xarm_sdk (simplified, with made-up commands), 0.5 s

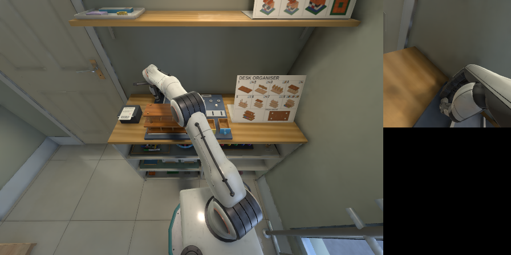R 847 310 42, 0 0 -100, 100 7 -1, 9, tips 22 51 176, 34 80 178, 9 83 178, -14 58 83, -30 58 75. Base. Camera 19 149 655, 64 -8 -77, -12 -99 0
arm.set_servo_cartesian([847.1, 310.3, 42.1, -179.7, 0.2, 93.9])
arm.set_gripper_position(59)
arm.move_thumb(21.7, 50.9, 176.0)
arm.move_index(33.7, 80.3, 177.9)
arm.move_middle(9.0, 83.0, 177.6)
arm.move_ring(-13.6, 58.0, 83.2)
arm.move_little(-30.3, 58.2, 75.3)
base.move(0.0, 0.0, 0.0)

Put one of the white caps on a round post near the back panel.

arm.set_servo_cartesian([820.8, 310.8, 128.6, -179.8, 0.2, 93.9])
arm.set_gripper_position(0)
arm.move_thumb(22.6, 59.0, 174.0)
arm.move_index(32.7, 76.3, 176.9)
arm.move_middle(8.6, 78.9, 176.2)
arm.move_ring(-14.2, 60.4, 79.5)
arm.move_little(-30.8, 59.1, 72.2)
base.move(0.0, -0.2, 0.0)
